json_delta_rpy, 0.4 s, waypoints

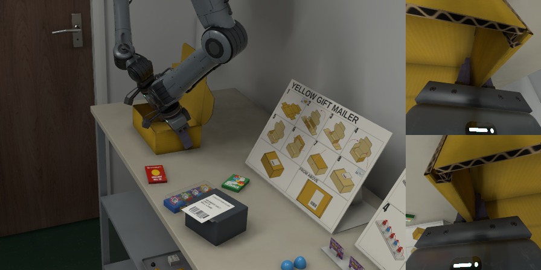R 177 -82 26, 42 1 -91, -2 100 1, 13. L 175 152 27, 41 11 -90, -3 99 10, 18. Base. Camera -462 -1616 863, 37 82 -44, 92 -40 4

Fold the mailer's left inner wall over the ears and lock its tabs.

{"right": {"position": {"x": -0.1, "y": -0.5, "z": -1.0}, "rotation": {"roll": 0.5, "pitch": 0.1, "yaw": 0.1}, "grip": 0.00}, "left": {"position": {"x": 4.7, "y": 0.9, "z": -18.5}, "rotation": {"roll": 0.8, "pitch": -0.5, "yaw": 0.0}, "grip": 0.17}, "base": {"forward": 0.0, "left": 0.1, "turn_left": 0.0}}
